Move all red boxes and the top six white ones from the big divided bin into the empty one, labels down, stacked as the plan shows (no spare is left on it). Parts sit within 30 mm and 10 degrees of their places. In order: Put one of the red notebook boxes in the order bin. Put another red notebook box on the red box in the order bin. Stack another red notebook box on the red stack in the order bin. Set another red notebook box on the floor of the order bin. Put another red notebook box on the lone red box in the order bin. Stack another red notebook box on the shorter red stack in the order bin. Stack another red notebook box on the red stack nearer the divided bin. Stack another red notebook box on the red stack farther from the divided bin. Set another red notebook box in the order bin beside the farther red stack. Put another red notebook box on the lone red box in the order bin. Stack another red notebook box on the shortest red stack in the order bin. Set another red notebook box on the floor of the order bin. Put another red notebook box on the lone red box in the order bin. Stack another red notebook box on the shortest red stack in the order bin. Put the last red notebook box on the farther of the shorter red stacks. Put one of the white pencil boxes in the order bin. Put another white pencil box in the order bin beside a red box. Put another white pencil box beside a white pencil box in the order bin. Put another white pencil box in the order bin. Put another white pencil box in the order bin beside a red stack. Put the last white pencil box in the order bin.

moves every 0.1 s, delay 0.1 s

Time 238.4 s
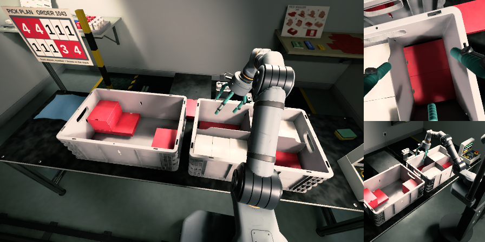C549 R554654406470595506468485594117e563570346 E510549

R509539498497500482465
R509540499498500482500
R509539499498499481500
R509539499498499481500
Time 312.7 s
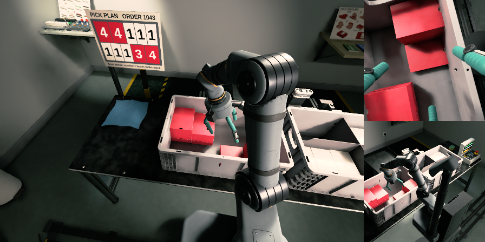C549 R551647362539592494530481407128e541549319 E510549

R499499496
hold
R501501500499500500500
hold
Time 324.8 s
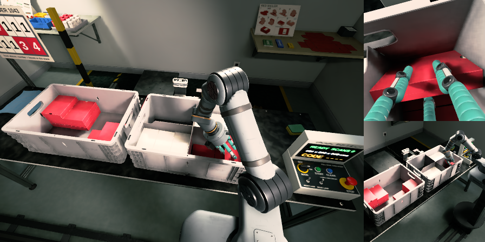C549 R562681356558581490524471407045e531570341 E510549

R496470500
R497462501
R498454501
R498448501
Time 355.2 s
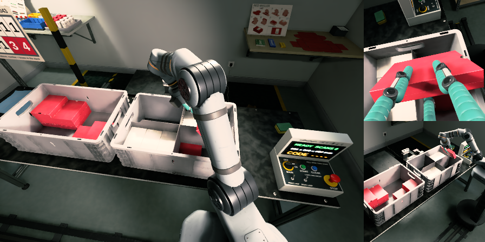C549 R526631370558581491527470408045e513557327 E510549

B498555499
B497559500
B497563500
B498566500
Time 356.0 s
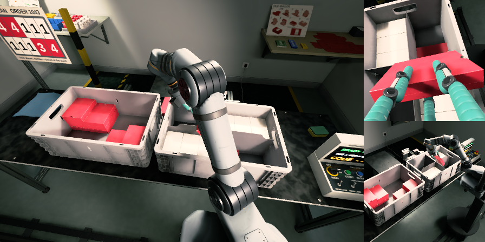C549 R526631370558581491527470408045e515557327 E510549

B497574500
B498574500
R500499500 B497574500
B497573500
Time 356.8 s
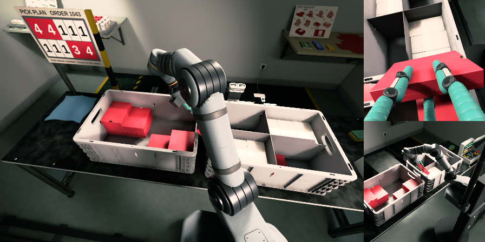C549 R526631370558581491527470408045e515557327 E510549

B497563500
B498559500
B498555500
B498551500
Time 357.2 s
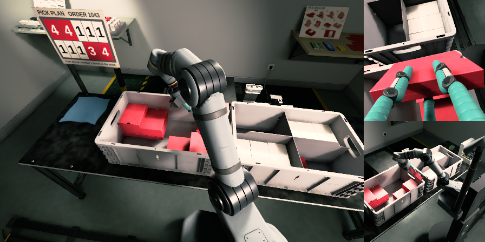C549 R526631370558581491527470408045e514557327 E510549

B498546500
B498541500
B499536499
B499531499
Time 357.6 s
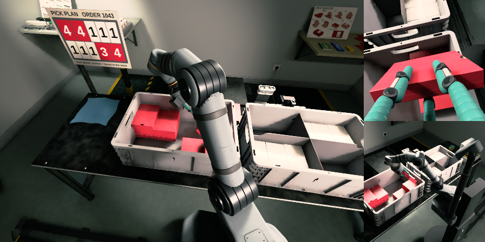C549 R526631370559581491527470408045e513557327 E510549

B499526500
B499520500
B499514500
B500508500
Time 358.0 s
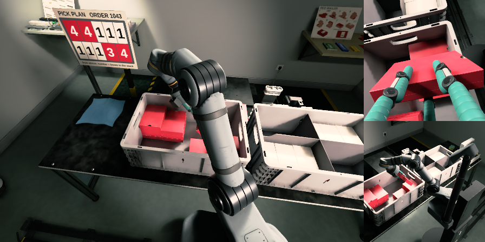C549 R526631370559581491527470408045e512557327 E510549

hold
hold
hold
hold
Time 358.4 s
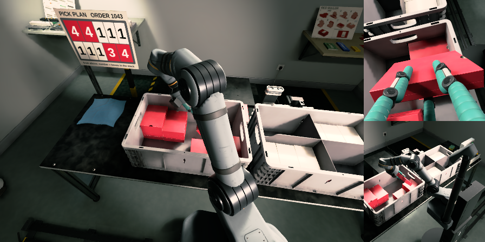C549 R526631370558581491527470408045e511557328 E510549

hold
R494509499
R489521498500499500500
R491534497
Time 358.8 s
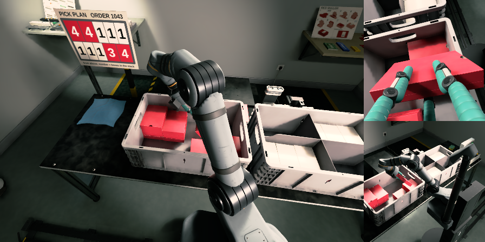C549 R524634370558581491527470408045e510558328 E510549

R497543496
R502547494
R502546493500500502500
R501540495
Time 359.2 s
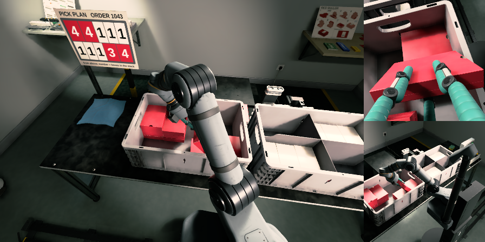C549 R524653368559580491527470409045e507562331 E510549

R502532497
R502525499
R503520500
R502517500
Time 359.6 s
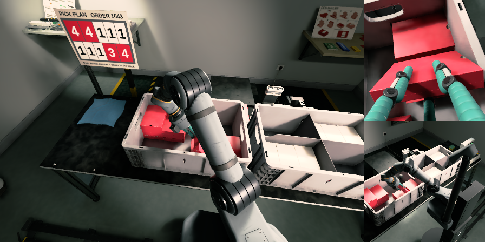C549 R525666367558581492528470409045e505567336 E510549

R501517499
R501517499
R502515499
R501509500
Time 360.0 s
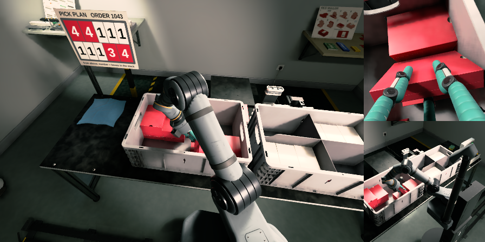C549 R525674367558581492527470409045e504571339 E510549

hold
hold
hold
R500500500500500501540
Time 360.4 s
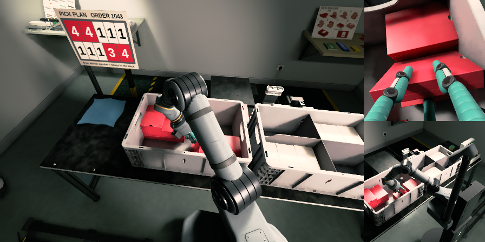C549 R526676367558581492528471408045e504573340 E510549

R499500500500500501540
R499500500500500501540
R498500500500500501540
R498500500500500502540
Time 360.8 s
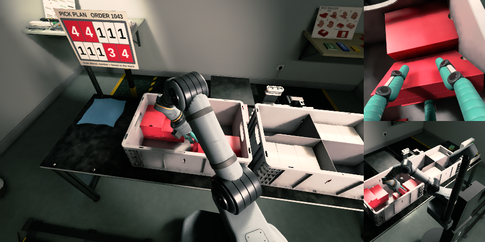C549 R525676367557582492528471408064e504572339 E510549

R499500500500500502540
R499500500500500501540
R499501500500501501540
R498504501500501503533
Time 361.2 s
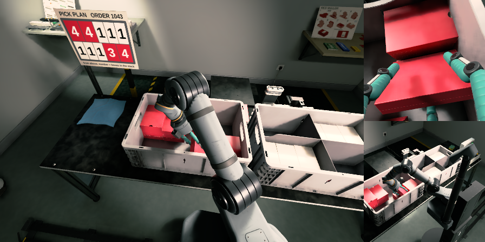C549 R524676367555583492529472408099e505572339 E510549

R499507501501500505500
R500511500501500505500
R500514499501500505500
R500517499500500506500
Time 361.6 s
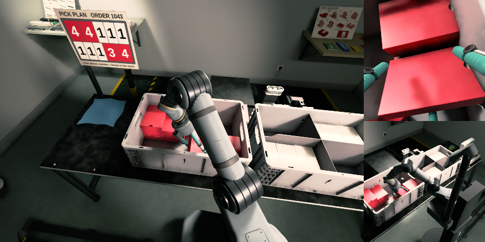C549 R524680367550586492530474408128e506572340 E510549

R502519500500500506500
R504520500
R504519499
R500512500
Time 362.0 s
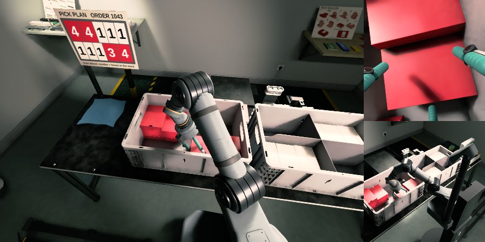C549 R525688367545589492531476408128e508574343 E510549

R497504501
R495500501
R495500500
R492499501
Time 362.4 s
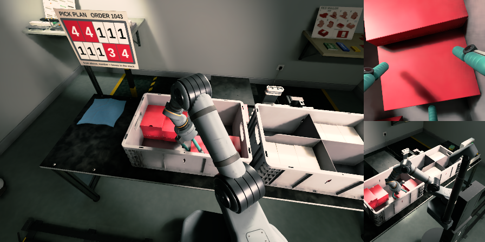C549 R524690367545589493531477408128e508576344 E510549

R489497501
R487494502
R488489502
R490478504501500502500
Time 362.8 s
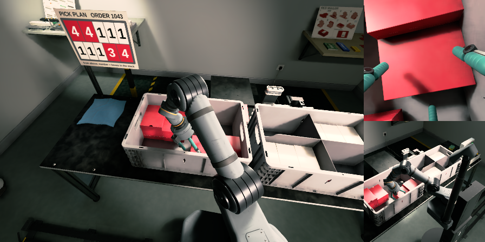C549 R519688368545589493531477408128e505576343 E510549

R492466505501500503500
R492456507500500504500
R491450508500500504500
R490447509501500504500
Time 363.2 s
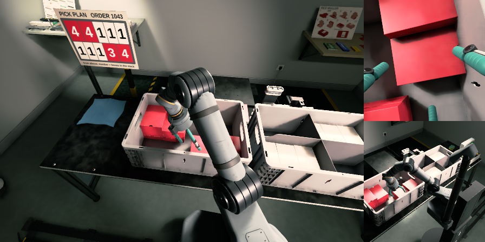C549 R515672371540591494533479408128e508568338 E510549

R490448508501502504500
R492455506502512505500
R493466504504522506500
R495481500506529506500
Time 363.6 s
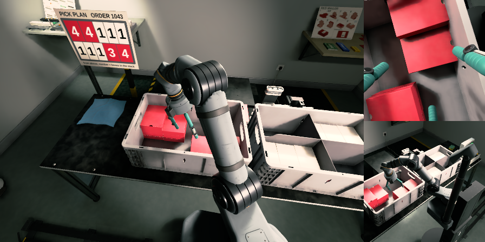C549 R511652373532595493523485404128e513560331 E510549

R497494497507533506500
R498499496506535505500
R498500497506535506500
R497500497506534506500
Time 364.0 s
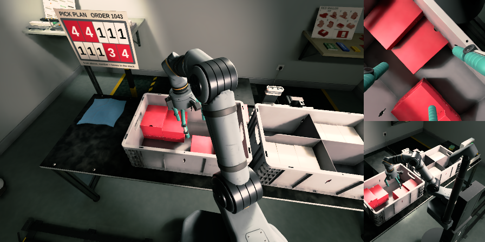C549 R510648372520598490475495403128e518557330 E510549

R497499496506533506500
R497499496505533506500
R497500496504534506500
R498500496503534505500
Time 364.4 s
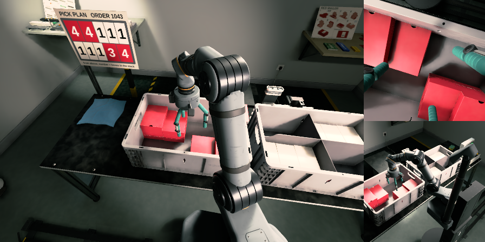C549 R508648371506599491432498427128e522554327 E510549

R498499496502534505500
R497499497501534506500
R497499497501534506500
R498499497499534505500
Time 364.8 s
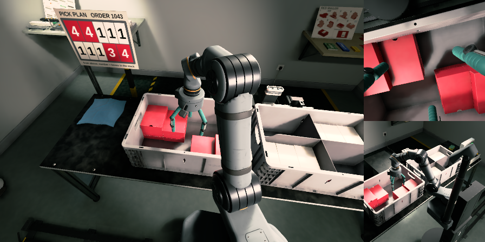C549 R507648369494600494405493471128e526551323 E510549

R498499496498534505500
R498499496497534506500
R498499496496534507500
R498499496495534507500
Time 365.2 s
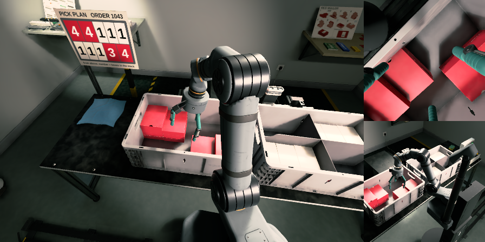C549 R506648368484599496404485522128e528549319 E510549

R497499497494533507500
R497499497494533507500e501498493
R498500496494533507500
R497499496495532507500
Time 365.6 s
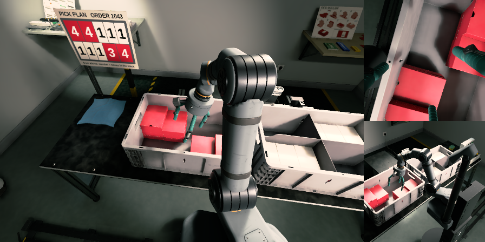C549 R505647366472596499429480568128e530548317 E510549

R498499497495530507500
R499499498496524505500
R499500499497517504500
R499500499499509502500
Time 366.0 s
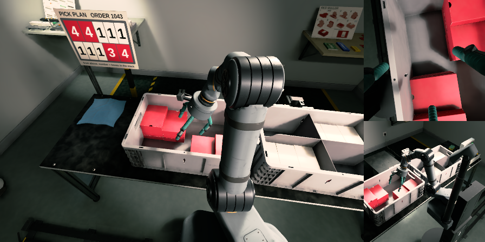C549 R504647365464593506464481591128e531546312 E510549

hold
R500500500500500500500
R500500500
hold
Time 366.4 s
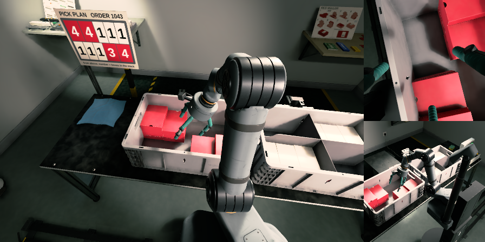C549 R504647365463593507470481593128e531546311 E510549

B500497500
B500492500
B501485500
B501479500
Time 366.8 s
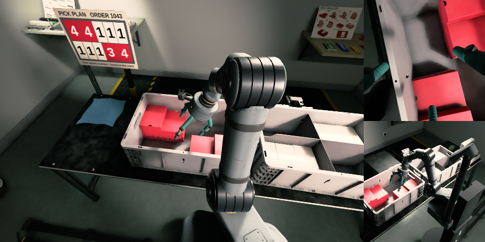C549 R504647365463593507469481593128e531546311 E510549

B501474500
B501469500
B501463500
B502458500
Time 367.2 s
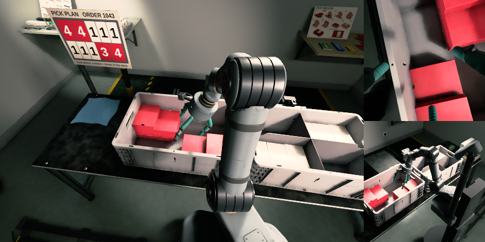C549 R504647365463593507469481593128e529546311 E510549

B502454500
B502449500
B503445500
B503441500
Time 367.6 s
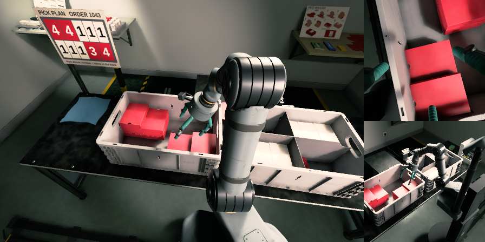C549 R504647365463593507469481593128e528546312 E510549

B502438500
B502434500
B503432500
B503430500
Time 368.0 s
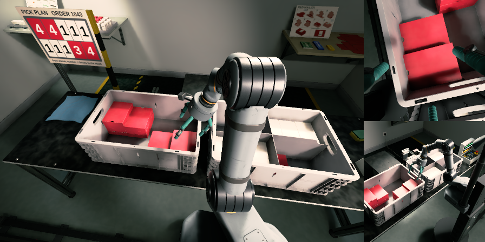C549 R504647365463593507469481593128e528546312 E510549

B503428500
B503426501
B503426501
B503426500
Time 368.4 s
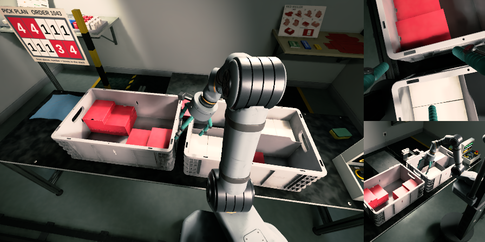C549 R504647365463593507469481593128e527546312 E510549

B503426500
B503426500
B503428500
B503429500
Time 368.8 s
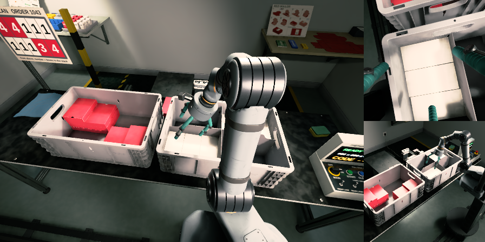C549 R504647365463593507469481593128e527546312 E510549

B503431500
B503434500
B502437500
B502440500
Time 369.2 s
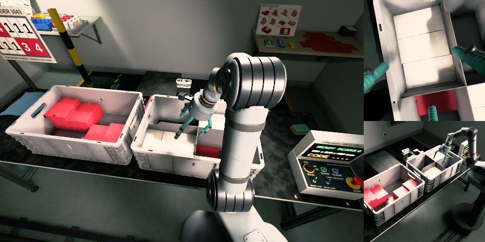C549 R504647365463593507469481593128e527546312 E510549

B503443500
B502448500
B502452500
B502457500
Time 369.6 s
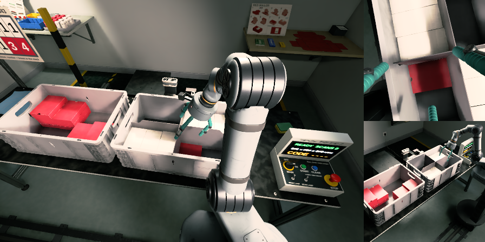C549 R504647365463593507469481593128e528546311 E510549

B501462500
B501467500
B501472500
B501478500
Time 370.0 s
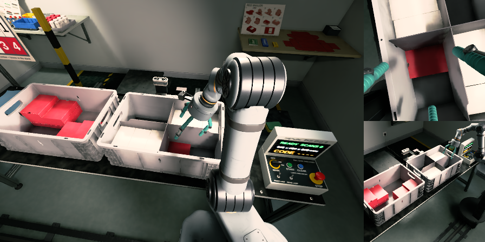C549 R504647365463593507469481593128e529546311 E510549

B501484500
B501490500
hold
hold
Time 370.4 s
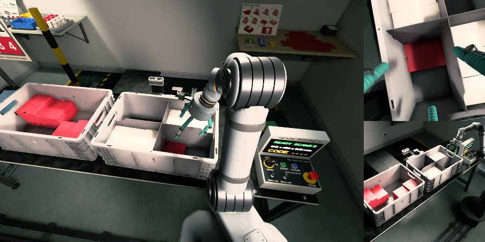C549 R504647365463593507469481593128e531546311 E510549

hold
hold
hold
R503515500500500497460
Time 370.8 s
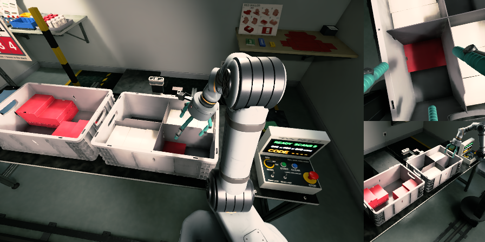C549 R504647365463593507469481593128e531546311 E510549

R505532499499500493460
R507544498498500491460
R509549499498500490460
R510551499499500489460
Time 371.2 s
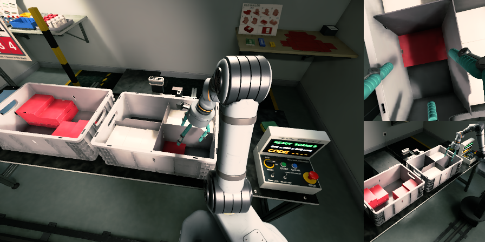C549 R507661365472596505467486594111e529549317 E510549

R510552499499500488468
R509552498499500488500
R508552499500500488500
R507548499500500490500
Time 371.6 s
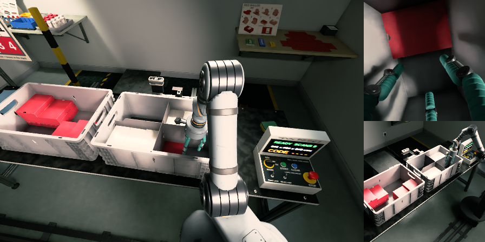C549 R511684364489599501466495594075e523558332 E510549

R505543499500500492500
R503535499500500494500
R500529500
R498525500
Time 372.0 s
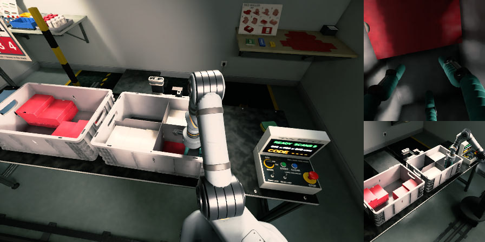C549 R513702364499600500465500594074e517572342 E510549

R496522501
R492513502
R489505502
R488501502
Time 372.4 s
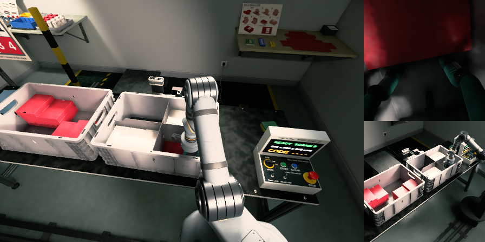C549 R510709364500600501465499594074e514579346 E510549

R489501501
R493500501
hold
hold
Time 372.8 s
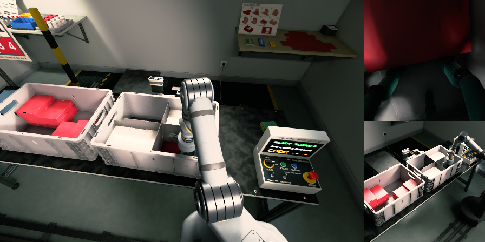C549 R507709365500600501466499594074e511580346 E510549

R497498500500499502500
R497496500501499504500
R498495500501499504500
R498495500501499504500
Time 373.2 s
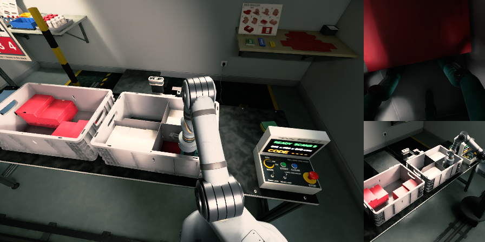C549 R507709364496600501466497594074e512579346 E510549

R498494500500500505500
R498493500501500506500
R498492500501499507500
R497492500501499507500
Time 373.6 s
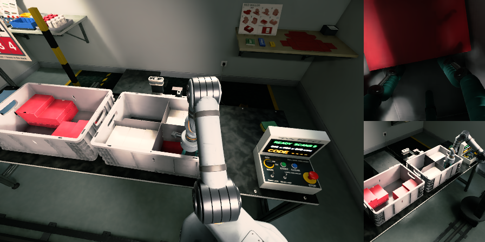C549 R507706365489599503466494594074e516578344 E510549

R497491499501500508500
R496489499501500510500
R494486500502500512500e517495491
R491484500502500514500
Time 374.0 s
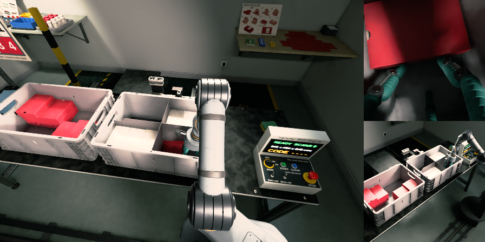C549 R506702365476597505467488594073e521576340 E510549

R488483501502500516500
R485483501503500516500
R482484501503500516500
R479486502502500516500
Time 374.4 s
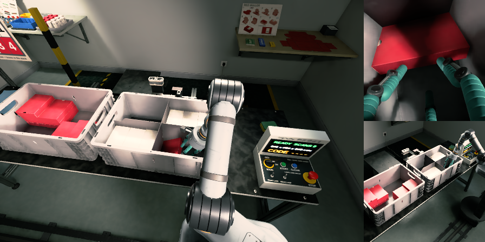C549 R502695366456589509471477593073e529575337 E510549

R477489503502499517497
R475491503502499517509
R473493503502500516500
R473495503502500515500
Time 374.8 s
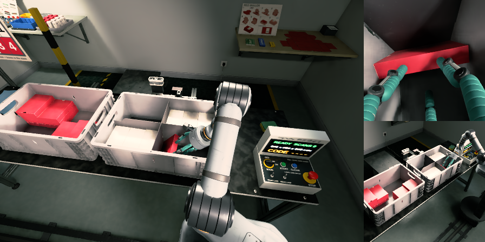C549 R494689367436576512478467592073e535578337 E510549

R482494501501500511500
R494493500501500507500
R499494500500500504497
hold
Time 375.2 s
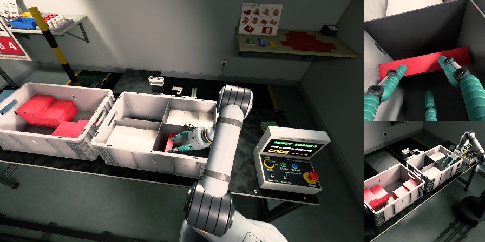C549 R490685368426565514483461591074e538582338 E510549

hold
R500500500
hold
hold
R500499500
